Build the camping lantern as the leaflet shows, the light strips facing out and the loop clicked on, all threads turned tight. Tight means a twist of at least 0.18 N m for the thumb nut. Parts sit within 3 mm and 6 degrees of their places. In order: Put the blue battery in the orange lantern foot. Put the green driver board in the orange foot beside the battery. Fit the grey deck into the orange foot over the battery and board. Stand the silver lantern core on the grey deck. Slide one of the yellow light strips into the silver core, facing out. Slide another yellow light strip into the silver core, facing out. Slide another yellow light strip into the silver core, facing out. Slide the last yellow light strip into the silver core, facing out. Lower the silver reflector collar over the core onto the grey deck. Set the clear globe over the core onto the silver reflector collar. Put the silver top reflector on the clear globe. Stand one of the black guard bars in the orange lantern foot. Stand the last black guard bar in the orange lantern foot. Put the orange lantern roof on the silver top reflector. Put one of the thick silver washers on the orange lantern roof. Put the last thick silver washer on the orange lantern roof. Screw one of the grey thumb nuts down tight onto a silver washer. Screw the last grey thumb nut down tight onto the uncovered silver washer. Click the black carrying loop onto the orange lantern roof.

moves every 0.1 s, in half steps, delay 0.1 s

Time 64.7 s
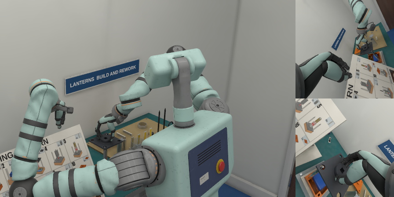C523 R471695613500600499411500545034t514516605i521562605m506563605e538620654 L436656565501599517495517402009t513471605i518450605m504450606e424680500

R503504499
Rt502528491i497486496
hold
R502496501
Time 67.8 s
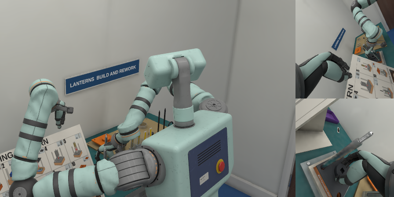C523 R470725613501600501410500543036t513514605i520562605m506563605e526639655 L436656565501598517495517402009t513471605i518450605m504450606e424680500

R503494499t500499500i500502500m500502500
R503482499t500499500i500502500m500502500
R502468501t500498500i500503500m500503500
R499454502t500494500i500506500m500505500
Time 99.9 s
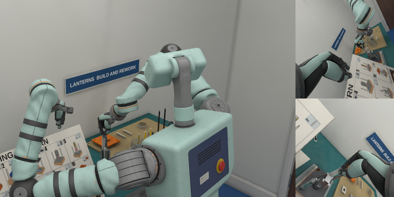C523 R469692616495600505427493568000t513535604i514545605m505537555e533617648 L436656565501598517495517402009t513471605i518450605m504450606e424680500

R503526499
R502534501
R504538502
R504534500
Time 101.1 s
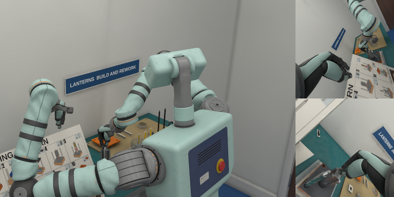C523 R469705616495600505428493569000t513535604i514546605m505537555e527624648 L436656565501598517495517402009t513471605i518450605m504450606e424680500

Rt500499500i500501500
R503494499500498500500t500498500i500501500
R503482499t500497500i500502500
R506466502t500497500i499503500
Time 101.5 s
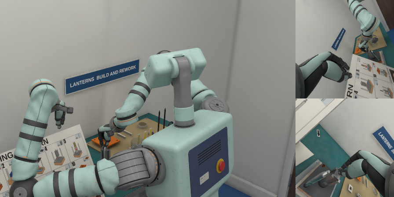C523 R469703616495600505427493568000t513533604i514547605m505537555e528623649 L436657565501598517495517402009t513471605i518450605m504450606e424680500

R519452511498500499500t500494500i499505500m500500502
R535446524t500494500m500500503
R551456544499500497500m500500503
R561468561497500497500
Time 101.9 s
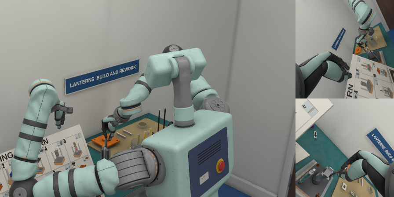C523 R476694621496600504427494568005t513527604i513552605m505537557e540617653 L436656565501598517495517402009t513471605i518450605m504450606e424680500

R561482575497500497500i500501500m500500502
R559492586497500497500
R552502592m500500502
R549510593499500497500m500500502
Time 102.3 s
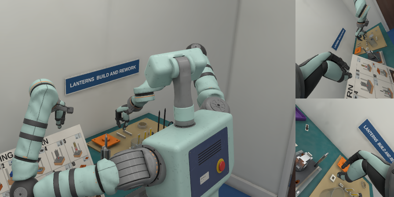C523 R488692639497600501427497568006t513526604i513553605m506537559e564620662 L436656565501598517495517402009t513471605i518450605m504450606e424680500

R545518593
R541526592499500497500m500500502
R538538588
R537546581m500500502
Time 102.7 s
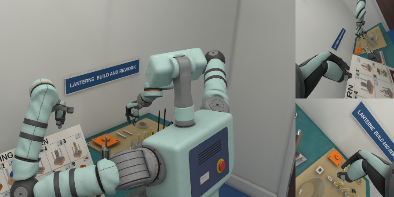C523 R497699660499600500426500568006t513526604i513553605m506537561e582628665 L436656565501598517495517402009t513471605i518450605m504450606e424680500

R534552567
R532556553
R521546533501500498500
R510532513
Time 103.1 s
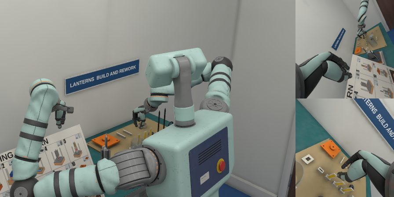C523 R503710672500600500426500568006t513526604i513553605m506537563e588634666 L436656565501599517495517402009t513471605i518450605m504450606e424680500

R504518502
R503510499
hold
hold
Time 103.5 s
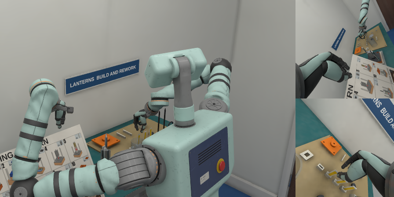C523 R504714673500600500426500568006t513526604i513553605m506537563e587635666 L436656565501599517495517402009t513471605i518450605m504450606e424680500

R501498498
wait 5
R500496496
hold
hold
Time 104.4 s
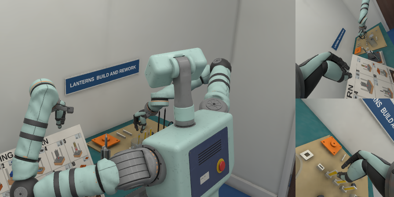C523 R504714672500600500426500568006t513526604i513553605m506537563e586635666 L436656565501599517495517402009t513471605i518450605m504450606e424680500

hold
R502508496t500499500
R501520492499500502500
R501520494e485504504
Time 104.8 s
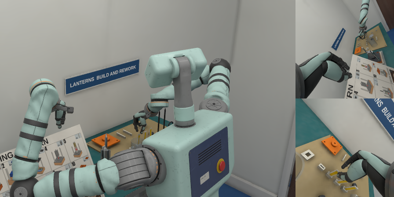C523 R503716672500600500426500568007t513526604i513553605m506537563e586636667 L436656565501599517495517402009t513471605i518450605m504450606e424680500

R501514498
R501510498
R501506498
hold
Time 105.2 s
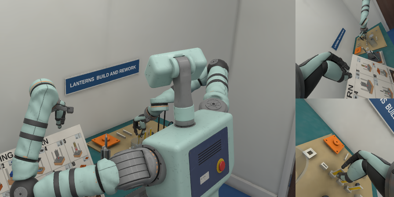C523 R503719672499600500426500568007t513525604i513553605m506537563e584636667 L436656565501599517495517402009t513471605i518450605m504450606e424680500

R503498499
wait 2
Rt500503500i500497500
Rt500505500i500495500
hold
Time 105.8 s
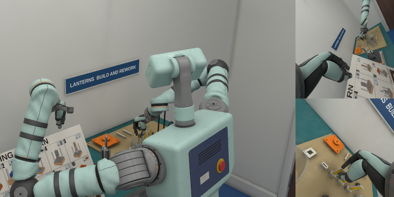C523 R503720672499600500426500568005t513527604i513551605m506537563e584637667 L436656565501599517495517402009t513471605i518450605m504450606e424680500

Rt500505500i501495500
Rt500504500i501495500
Rt500504500i501495500
Rt500505500i501495499
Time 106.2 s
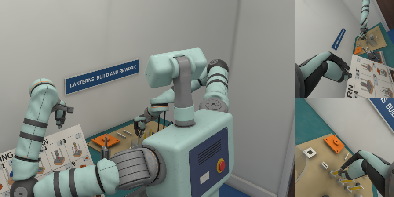C523 R503720672499600500426500568000t513532605i514546606m506537563e584637667 L436656565501599517495517402009t513471605i518450605m504450606e424680500

Rt500503500i500498499
Rt500504498i500494498m500500499
Rt500506497i501492497m500500497
hold
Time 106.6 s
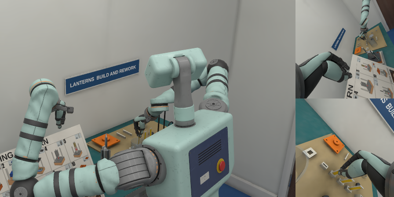C523 R503720672499600500426500568000t513533604i514544606m506537562e584637667 L436656565501599517495517402009t513471605i518450605m504450606e424680500

R501494498t500507498m500500497
R502480496m500500497
R502466496t501508498
R500456496
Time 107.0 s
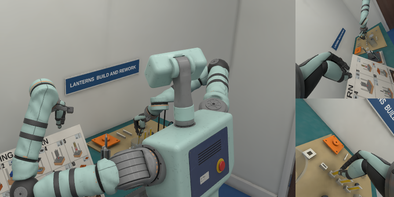C523 R503716671499600500427500568000t513533605i514544605m506537558e585635667 L436656565501599517495517402009t513471605i518450605m504450606e424680500

R498448490500504500500m500500497
R488438473500524500500
R474430454502546501500
R464434437502556501500e407454494
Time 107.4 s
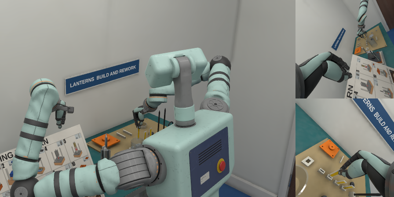C523 R501705668499600500436500577000t513534605i514544605m506537555e585632666 L437656565501599517495517402009t513471605i518450605m504450606e424680500

R458442425502560501500
R454448419502562501500
R453452417502562501500
R453458417502562501500
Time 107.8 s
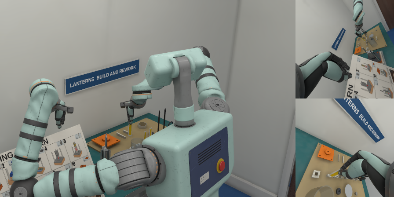C523 R491692649498600502482498598000t513534605i514544605m506537555e555619660 L436656565501599517495517402009t513471605i518450605m504450606e424680500

R454462415502562501500
R454466415503562499500
R453470412503564499500
R452474414502564501500
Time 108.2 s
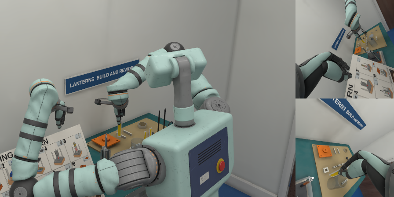C523 R481686633500600504525496597000t513534605i514544605m506537555e535615649 L436656565501599517495517402009t513471605i518450605m504450606e424680500

R455480417502562501500
R461488424502562501500
R465496435502556501500
R477506457500536500500
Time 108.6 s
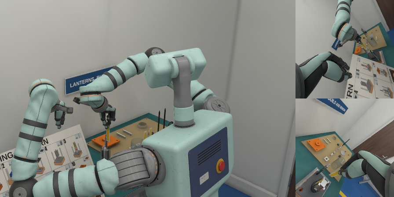C523 R470683613503600506571494571000t513534605i514544605m506537555e513618627 L436657565501599517495517402009t513471605i518450605m504450606e424680500

R491514481500514500500
R501514494
R504508500
R504504502
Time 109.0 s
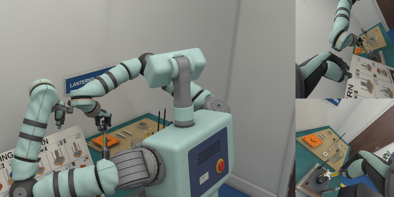C523 R469686611503600506575494566000t513534605i514544605m506537555e510621625 L436656565501599517495517402009t513471605i518450605m504450606e424680500

R502500501499500502500
hold
hold
hold
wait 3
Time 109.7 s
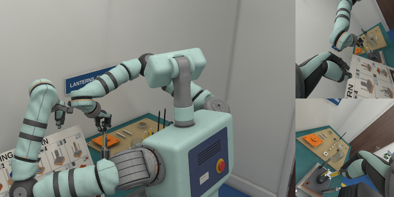C523 R468686611503600506575494566000t513534605i514544605m506537555e510621626 L436656565501598517495517402009t513471605i518450605m504450606e424680500

hold
R506496502
hold
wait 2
R505504504497496503500
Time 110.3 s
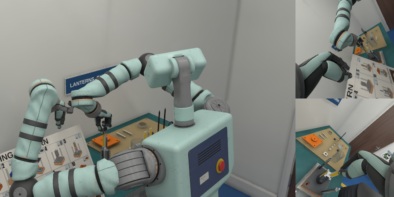C523 R469686611503600506575494566000t513534605i514544605m506537555e510621626 L436656565501598517495517402009t513471605i518450605m504450606e424680500

R506512507494492504500
R504512506495494502500
R503510503
R504506500
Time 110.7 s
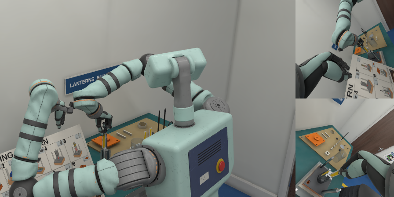C523 R469689612501600502572498569000t513534605i514544605m506537555e511623629 L436656565501599517495517402009t513471605i518450605m504450606e424680500

R503504499
hold
hold
hold
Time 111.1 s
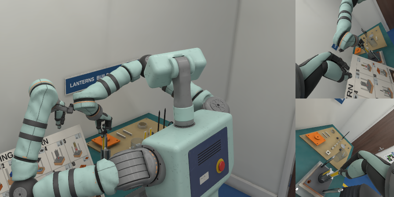C523 R469690612501600503572498569000t513534605i514544605m506537555e511623629 L436656565501598517495517402009t513471605i518450605m504450606e424680500

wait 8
R503498499
hold
hold
hold
hold
R504496502499498502500
hold
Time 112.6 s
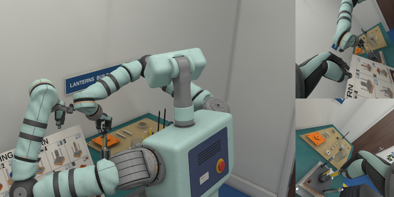C523 R469690612500600502572498569000t513534605i514544605m506537555e511623629 L436656565501598517495517402009t513471605i518450605m504450606e424680500

R504498502497498501500
hold
hold
hold
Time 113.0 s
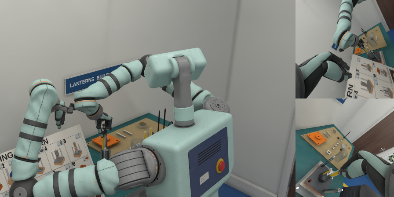C523 R469690612500600501571499570000t513534605i514544605m506537555e511624630 L436656565501598517495517402009t513471605i518450605m504450606e424680500

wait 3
R503498499502500501500
hold
R503500499
R503504499
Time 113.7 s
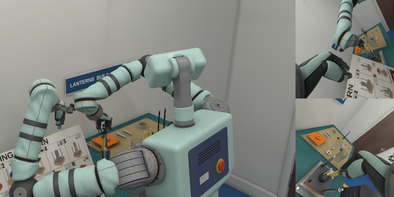C523 R469690612500600502571499570000t513534605i514544605m506537555e511624630 L436656565501598517495517402009t513471605i518450605m504450606e424680500

R503506499e494516504
R504504502t502508497i501494498m500501499
hold
hold
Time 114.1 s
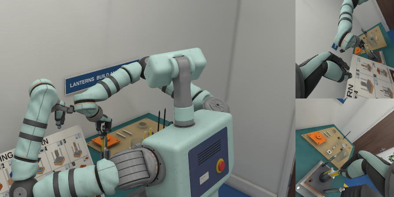C523 R468692612500600502571499570000t513534604i514545606m506538554e511626631 L436656565501598517495517402009t513471605i518450605m504450606e424680500

hold
hold
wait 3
R503498499503498499500
R502502496505494498500
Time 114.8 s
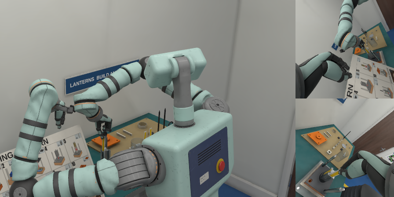C523 R468692612500600502571498570000t513535604i514545606m506538554e510625630 L436656565501598517495517402009t513471605i518450605m504450606e424680500

R502514496
R503526499
R504534502
R504538502
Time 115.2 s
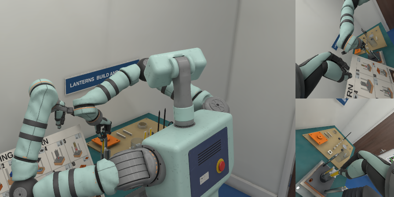C523 R468696611501600504570496572000t513535604i514545606m506538554e509629630 L436656565501598517495517402009t513471605i518450605m504450606e424680500

R502534501
R503528499500500500500
R503520499
R503510499
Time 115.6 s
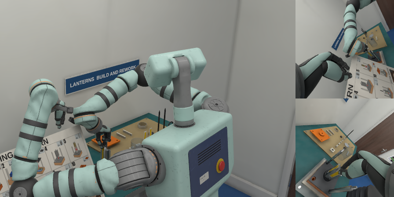C523 R468703611501600504570496572000t513535604i514545606m506538554e507633630 L436656565501598517495517402009t513471605i518450605m504450606e424680500

hold
R504498502
R504498502
hold
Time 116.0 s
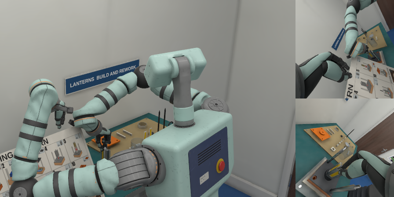C523 R468705611501600504570496572000t513535604i514545606m506538554e507634630 L436656565501598517495517402009t513471605i518450605m504450606e424680500

Rt501505498i501494498
Rt500502499i500498499
R503498499500502500500t500499500i500501500
Rt500499500i500502500
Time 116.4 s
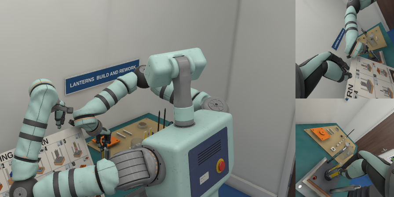C523 R468705611501600504570496572000t513534604i514545606m506538554e507634630 L436656565501598517495517402009t513471605i518450605m504450606e424680500

R504496502500498500500t500498500i500502500
R504482502t500498500i499503500
R505468504500498500500t500495500i499506500m500500501
R515466520499484502500t500495500i499506500m500499504
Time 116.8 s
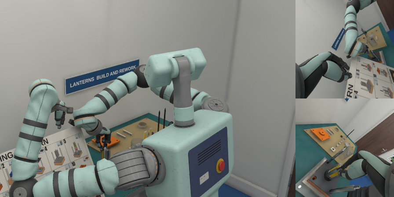C523 R468703612502600504569496572000t513531604i513548606m506538554e508632630 L436657565501598517495517402009t513471605i518450605m504450606e424680500

R529472539499468502500m500500504
R541480561498454499500t500497500m500499505
R549490578498446499500m500500504e568474569
R555496585498444499500m500499503e581482574
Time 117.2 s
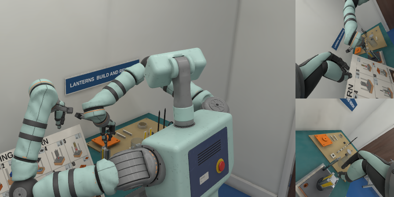C523 R475698622500600503547497588006t513527604i513553606m506537559e520624642 L436656565501598517495517402009t513471605i518450605m504450606e424680500

R556498587500444500500m499500502e592484570
R556502587500446500500
R555504585500446500500m500500501
R557506586499446497500m500500501
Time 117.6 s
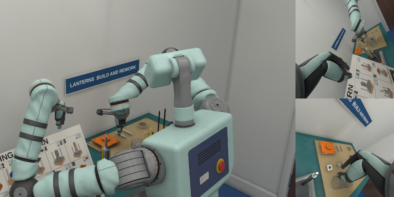C523 R486699641498600502506498600006t513526604i513553606m505537562e543621657 L436656565501598517495517402009t513471605i518450605m504450606e424680500

R557508586499448497500
R555512585500448500500
R555514585500448500500
R555518585500446500500
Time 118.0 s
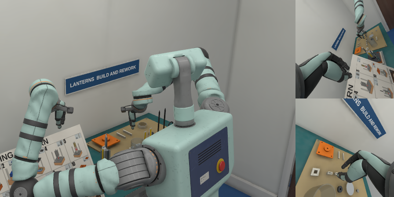C523 R498702660499600501465499594006t513526604i513553606m505536562e573626665 L436656565501598517495517402009t513471605i518450605m504450606e424680500

R552522581500446500500
R545528572500450500500
R537534560500458500500
R521532533500476500500
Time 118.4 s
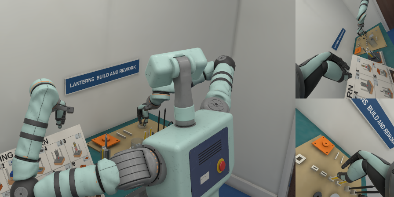C523 R509708677500600500432500573006t513526604i513553606m505536562e594633663 L437656565501598517495517402009t513471605i518450605m504450606e424680500

R509528510
R500518500
R499510497
hold
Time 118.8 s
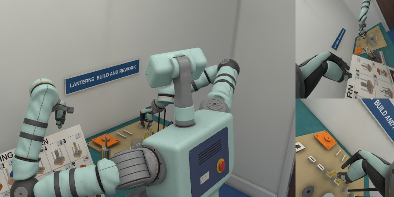C523 R511714680500600500427500568006t513526604i513553606m505536562e594635664 L436656565501599517495517402009t513471605i518450605m504450606e424680500

hold
hold
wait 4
R499496497
hold
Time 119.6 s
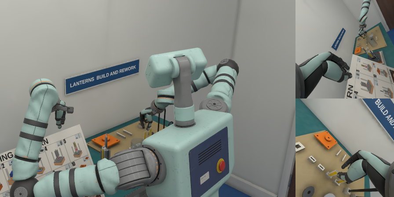C523 R511714680500600500427500568006t513526604i513553606m505536562e594635664 L436656565501599517495517402009t513471605i518450605m504450606e424680500

hold
hold
R502508496
R502520496503500499500
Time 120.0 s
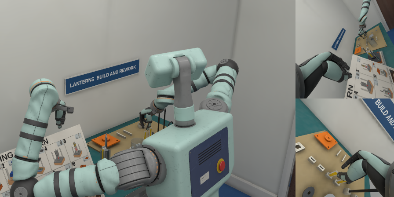C523 R510715680500600500427500568006t513526604i513553606m505536562e593635664 L436656565501599517495517402009t513471605i518450605m504450606e424680500

R501520498
R501514498
R503508499
R503504499
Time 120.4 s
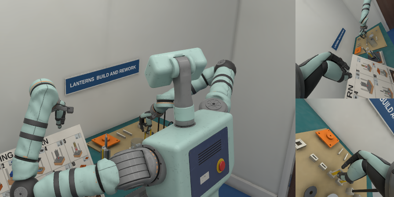C523 R510719680500600501427500568006t513526604i513553606m505536562e592636665 L436656565501599517495517402009t513471605i518450605m504450606e424680500

hold
R501498498
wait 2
Rt500502500i500496500
Rt500504500i501494500
